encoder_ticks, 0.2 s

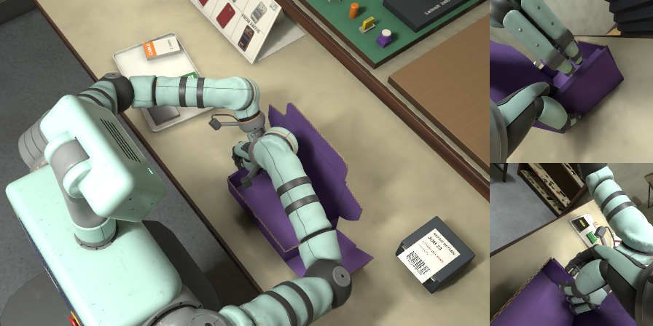R joints 65 15 -58 90 91 -82 10, 398 118 92, 0 -7 -100, 1 100 -7, 20, tips 12 23 104, 18 56 105, 3 56 106. L joints 42 44 -41 90 111 -79 -33, 461 136 23, 0 -5 -100, -1 100 -5, 3, tips 14 -34 102, 19 -49 104, 4 -51 104. Torso joints 296. Base. Camera -35 -471 1312, 31 42 -85, 81 -59 0
2788,2223,1384,3068,3088,1116,2165,20,12,23,104,18,56,105,3,56,106,2521,2545,1576,3071,3306,1154,1673,3,14,-34,102,19,-49,104,4,-51,104,296,0,0,2048

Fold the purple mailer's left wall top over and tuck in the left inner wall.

2776,2212,1389,3066,3061,1112,2189,21,12,23,104,18,56,105,3,56,105,2522,2546,1577,3072,3307,1153,1674,0,15,-54,92,17,-33,97,4,-42,100,295,0,0,2048
